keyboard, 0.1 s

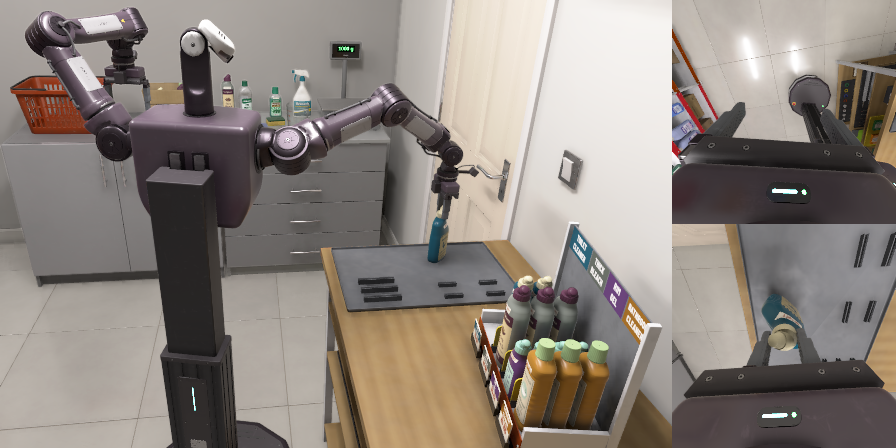R 381 780 1639, 0 100 0, 19 0 -98, 36. L -645 479 1732, 0 100 0, 99 0 -10, 110. Base. Camera 959, 2 45 89, 100 -3 0

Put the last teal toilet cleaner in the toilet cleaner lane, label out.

R> x4
